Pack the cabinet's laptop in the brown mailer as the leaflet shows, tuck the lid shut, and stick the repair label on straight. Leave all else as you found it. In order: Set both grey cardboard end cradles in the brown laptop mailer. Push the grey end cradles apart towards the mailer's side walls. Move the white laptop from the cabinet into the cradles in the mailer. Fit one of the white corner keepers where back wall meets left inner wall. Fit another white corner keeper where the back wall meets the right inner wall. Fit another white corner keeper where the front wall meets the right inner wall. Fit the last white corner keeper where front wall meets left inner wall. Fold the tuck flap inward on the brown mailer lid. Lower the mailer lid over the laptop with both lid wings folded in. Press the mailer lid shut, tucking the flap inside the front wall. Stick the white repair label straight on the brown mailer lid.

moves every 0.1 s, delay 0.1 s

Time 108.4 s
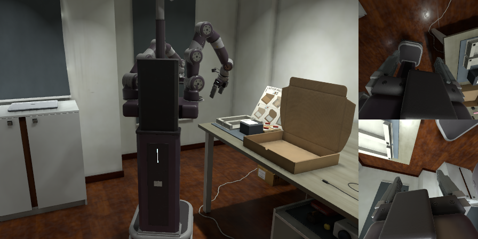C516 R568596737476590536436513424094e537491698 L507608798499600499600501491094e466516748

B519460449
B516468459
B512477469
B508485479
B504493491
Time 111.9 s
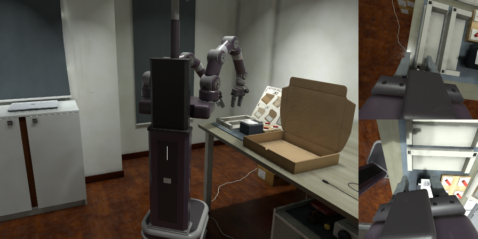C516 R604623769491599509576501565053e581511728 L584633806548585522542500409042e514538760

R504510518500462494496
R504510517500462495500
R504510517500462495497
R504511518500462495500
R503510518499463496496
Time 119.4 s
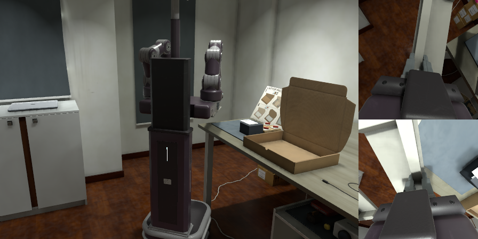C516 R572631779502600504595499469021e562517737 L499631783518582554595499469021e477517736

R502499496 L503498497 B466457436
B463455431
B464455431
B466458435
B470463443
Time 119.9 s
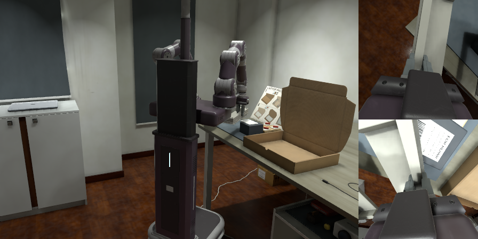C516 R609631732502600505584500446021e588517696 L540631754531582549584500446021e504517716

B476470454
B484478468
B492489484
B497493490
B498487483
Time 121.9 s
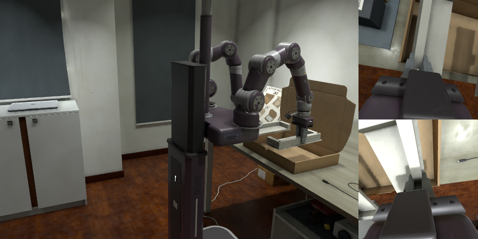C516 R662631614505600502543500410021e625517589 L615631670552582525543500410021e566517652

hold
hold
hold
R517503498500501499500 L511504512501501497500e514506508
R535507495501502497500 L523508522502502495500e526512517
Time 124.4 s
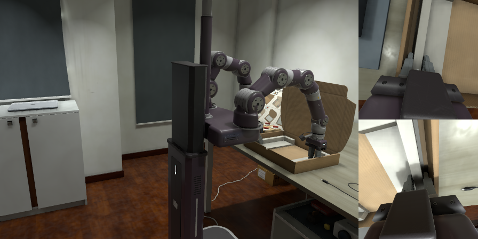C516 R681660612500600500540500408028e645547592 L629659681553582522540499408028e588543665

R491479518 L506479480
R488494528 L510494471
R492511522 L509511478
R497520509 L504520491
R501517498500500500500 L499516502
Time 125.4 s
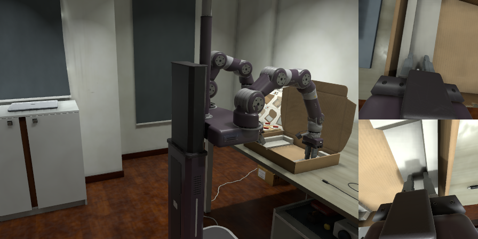C516 R679660617500600500540500408027e643546596 L631659677553582522539499408028e590542661

L499500501
hold
hold
R496486505 L500485492
R491471510 L500469485
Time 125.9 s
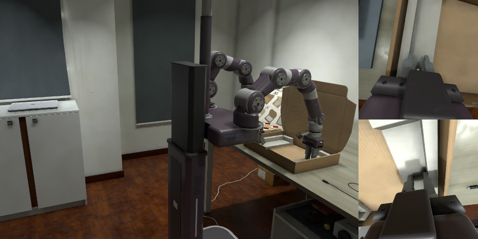C516 R679659617500600500540500408028e643546595 L631658677553582522540499408028e590542661

R486458508 L495456486
R483453504501500499504 L489450491499499501508
R481458513504503494500 L484450503496495502500
R479468527508505488506 L482454515493490503512
R477478538514507485500e480483503 L481457525491486504500e471460510
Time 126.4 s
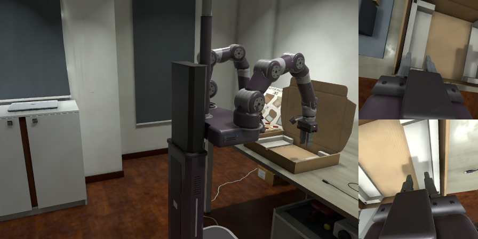C516 R671638623507600505537502407038e633528595 L626634673550584521544496410048e578521656

R476485544518508484505e468482507 L481460529490484504511
R478488541518507486500e470492504 L483466527492485504500
R480489535518506490500e466506494 L484471524494486504500e488474507
R483489530516505492500e463516485 L487474520495488503500e500472509
R489494520511503495500e474514489 L492484514497492502500
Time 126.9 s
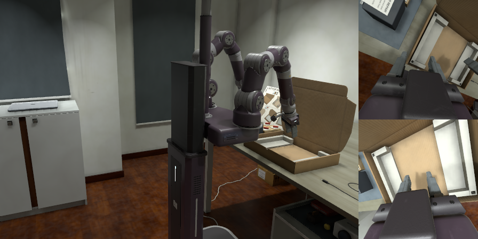C516 R659631643532589532528524407043e616521596 L617615686540589520567487427059e563504659

R494498509e488508494
R498498503
hold
R495496509505501498506e500496505 L494492506499496501512e497494502
R484490529517503496500 L486475519497488503500
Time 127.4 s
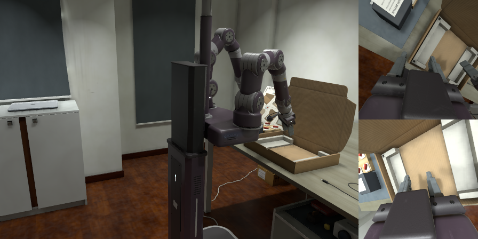C516 R657630647535585538527530408043e609525593 L616612689537591521571486431059e563500660

R475486543527502497509 L481463528496481505521
R469484548533499500500 L477459532498478508500
R468483549535495505506 L477458534500476509511
R468483548534491509500 L478459534501476510500
R473486538528491508500 L482466528502480509500
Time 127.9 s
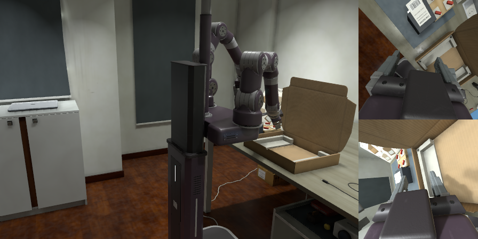C516 R642622670532556577525573436060e605528596 L605592705518595527592493462094e553493657

R486493518515495505500 L490482514
R495497504 L497494503501497502500
hold
hold
hold
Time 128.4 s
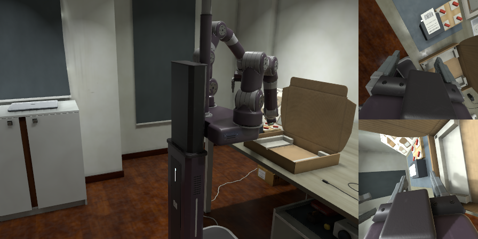C516 R636619677523543587523585453060e606533599 L601586710508595530597500475094e551492657

hold
hold
hold
L500499498
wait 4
B498503501
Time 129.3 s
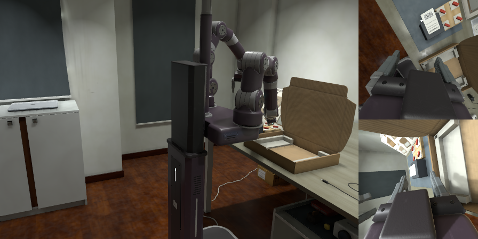C516 R636619677523543588523585453060e606533599 L602586710508595530597500475094e552492657

B495506502
B493509503
B491512505
B488516506
B486519507
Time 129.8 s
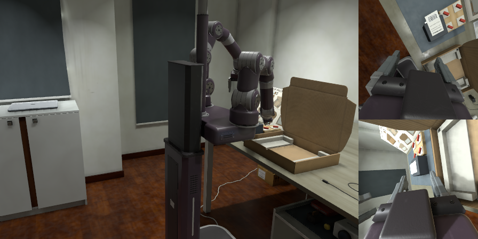C516 R630619681522542588523585453060e602533602 L595586713507595530597500476094e547492659

B484522508
B481525510
B479527511
B476530512
B474533512
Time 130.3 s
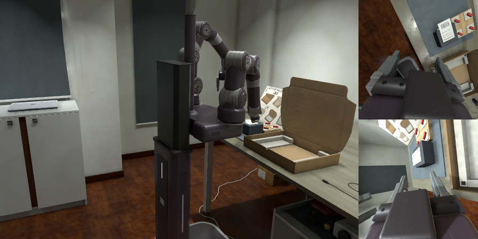C516 R613619691519542589525585454060e588533611 L576586723506595530598500479094e531492666

B473536513
B471539515
B469541516
B467543516
B464546517
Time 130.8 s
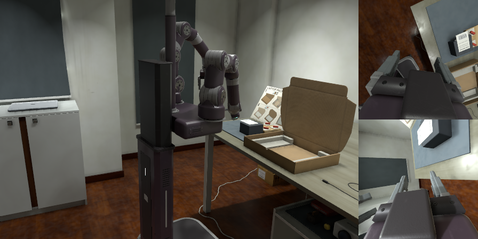C516 R584619707514543589527585455060e564533625 L546586736505595530599500485094e505492676

B463548519
B462549519
B460551520
B459553520
B458555521
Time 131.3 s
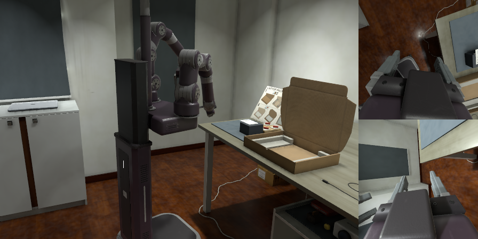C516 R545619724507543590531585457060e533533641 L505586750502595531600500492094e469492688

L498499499 B457555521
B455557522
B455557522
B455558522
B454559523
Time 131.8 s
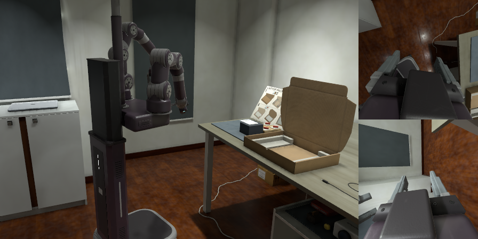C516 R500619740500543591534585460060e494533656 L457586763500595531600500500094e427492698

B454559523
B454559523
B453560523
B454559523
B454560523
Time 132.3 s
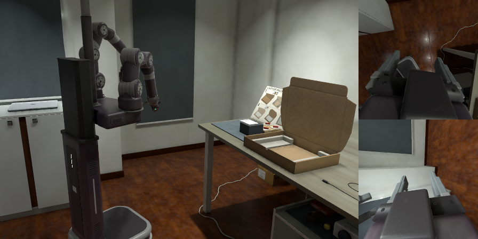C516 R450619754492543590537585463060e452533669 L406586773497595531600500509094e382492705

B455559522
B455558522
B455557522
B456556522
B457556521
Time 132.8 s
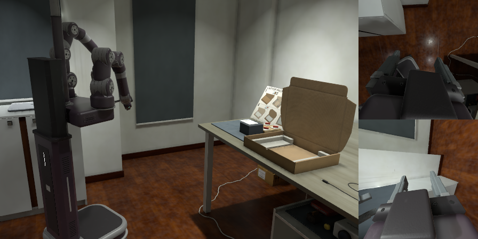C516 R401619763484543589540585466060e410533678 L355586778495595530598500517094e336492708

B458554520
B459552520
B460551520
B462550519
B463548518
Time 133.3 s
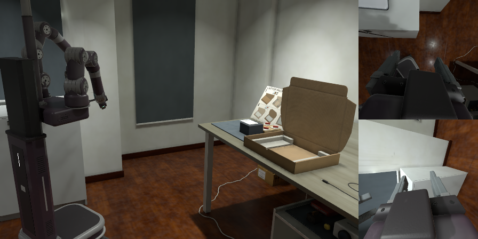C516 R355619767477543588543585470060e370533684 L309586778492595530597500525094e295492707

B465545518
B467543517
B468541516
B470539515
B472537514
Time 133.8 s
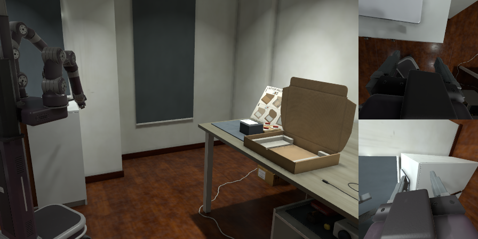C516 R317619767472543586545585473060e337533686 L270586776491595529595500531094e260492704

B474534512
B476531511
B479528511
B481525510
B483522508
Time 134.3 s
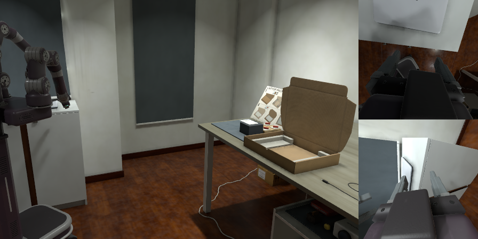C516 R290619766468543585546585475060e313533686 L243586773489595529593500535094e235492701

B486519507
B488516506
B490512505
B493509504
B496506502
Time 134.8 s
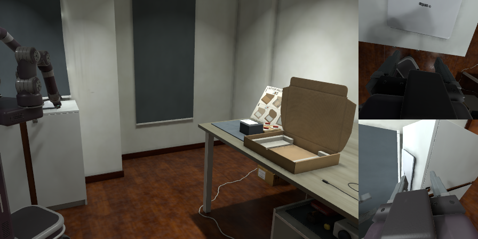C516 R276619765466543584547585476060e300533685 L229586771489595528593500538094e222492698

B498503501
hold
hold
hold
hold
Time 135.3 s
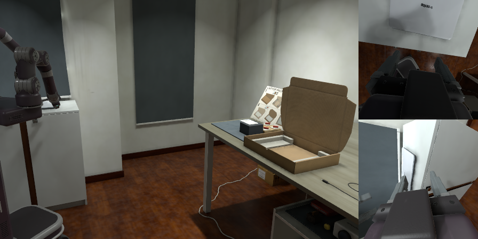C516 R275619765466543584547585476060e297533685 L227586771488595528593500538094e219492698

R486504499504502504500 L493509518502499500500
R472510500508504508500 L487518537504498501500
R467513501509505510500 L485522545505498501500
R467513500509505511500 L485522545505499501500
R467512498509504512500 L485521544505500501500
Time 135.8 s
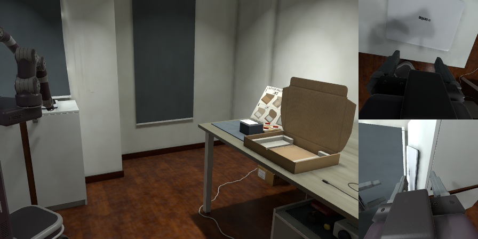C516 R264623766466530589534592482060e291541687 L222594786487594532592499540094e220496710

R467512497509504512500 L485521543506500502500
R467512497509504513500 L485521544506500502500
R467512497509503514500 L485521544506500502500
R468513497509502514500 L485520544506500502500
R468513496507501513500 L485520544506501502500
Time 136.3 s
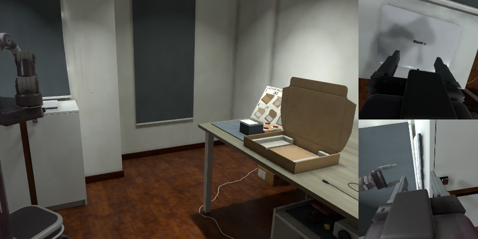C516 R246630764468508595510599495060e277559689 L213606810484591539592498540094e219509731

R467513496504498508500 L485520544506501503500
R469513496502495503500 L485520544506501503500
R480509496 L485520544506502502500
R493503497500498500500 L485520544506502503500
L486520544506501503500
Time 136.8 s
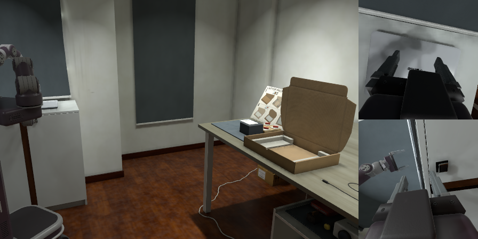C516 R232636763465500594500600500060e268572687 L204619834482586547593499538094e216527748

L486518541505501503500
L491511525504501502500
hold
hold
L500497498
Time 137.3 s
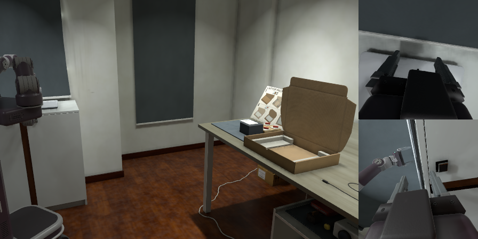C516 R232636763464500593500600500060e268572688 L199626848480583552593500537094e213543757

hold
hold
hold
hold
hold
hold
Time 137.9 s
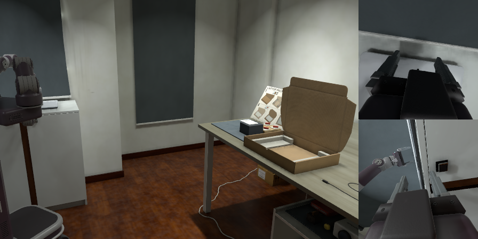C516 R232636763464500593500600500060e268572688 L199626848480583552593500536094e213543757

L500498499
hold
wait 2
L499508505
L497518512
L495524514
